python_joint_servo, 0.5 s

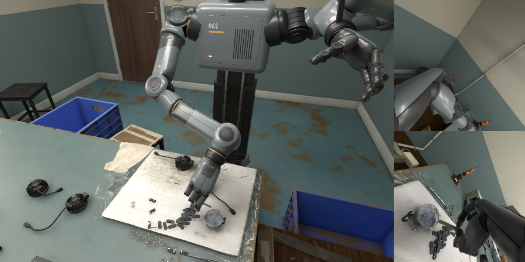R joints 46 13 -73 75 -2 -87 73, 596 5 78, 12 -40 -91, 99 -4 14, 0, tips 17 34 108, 24 52 108, 6 44 65, -13 41 59. L joints -44 93 64 136 -126 59 -29, 506 301 480, 84 -43 -32, -38 -90 23, 96, tips 17 13 122, 29 -106 123, 6 -107 125, -18 -107 121. Torso joints 712. Camera 1024 155 645, -78 -26 -56, -30 95 -1
right.servo_j([0.800, 0.219, -1.271, 1.309, -0.034, -1.526, 1.270])
right.gripper.move(0.000)
right.move_thumb(0.017, 0.034, 0.108)
right.move_index(0.024, 0.052, 0.108)
right.move_middle(0.006, 0.044, 0.065)
right.move_ring(-0.013, 0.041, 0.059)
left.servo_j([-0.773, 1.616, 1.109, 2.367, -2.191, 1.038, -0.500])
left.gripper.move(0.096)
left.move_thumb(0.017, 0.013, 0.122)
left.move_index(0.029, -0.106, 0.123)
left.move_middle(0.006, -0.107, 0.125)
left.move_ring(-0.018, -0.107, 0.121)
torso.move(0.712)

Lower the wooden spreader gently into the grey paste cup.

right.servo_j([0.867, 0.109, -1.347, 1.110, -0.034, -1.429, 1.210])
right.gripper.move(0.001)
right.move_thumb(0.018, 0.039, 0.106)
right.move_index(0.024, 0.049, 0.107)
left.servo_j([-0.772, 1.617, 1.109, 2.366, -2.191, 1.037, -0.500])
